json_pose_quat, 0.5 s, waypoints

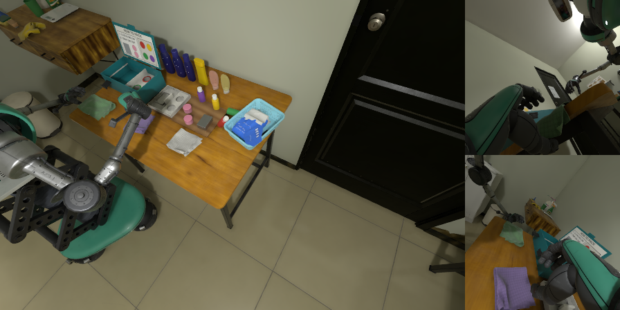R 438 -266 853, 15 40 -91, 32 85 43, 40, tips 15 20 124, 21 74 125, 4 75 125, -12 75 122, -27 77 109. L 449 184 716, 16 -96 -22, -4 22 -98, 74, tips 15 -2 124, 21 -92 126, 4 -91 125, -13 -92 122, -27 -93 108. Base. Camera 98 -1014 1528, 42 30 -86, 47 -88 -7
{"right": {"position": [0.438, -0.266, 0.853], "rotation": [0.038, 0.173, 0.961, 0.215], "gripper": 0.040, "thumb": [0.015, 0.020, 0.124], "index": [0.021, 0.074, 0.125], "middle": [0.004, 0.075, 0.125], "ring": [-0.012, 0.075, 0.122], "little": [-0.027, 0.077, 0.109]}, "left": {"position": [0.449, 0.184, 0.716], "rotation": [0.049, -0.067, 0.778, -0.623], "gripper": 0.074, "thumb": [0.015, -0.002, 0.124], "index": [0.021, -0.092, 0.126], "middle": [0.004, -0.091, 0.125], "ring": [-0.013, -0.092, 0.122], "little": [-0.027, -0.093, 0.108]}, "base": [0.000, 0.000, 0.000]}

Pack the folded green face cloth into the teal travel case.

{"right": {"position": [0.438, -0.266, 0.852], "thumb": [0.015, 0.019, 0.124], "middle": [0.004, 0.074, 0.125]}, "left": {"position": [0.450, 0.193, 0.744], "rotation": [0.049, -0.067, 0.777, -0.623]}}
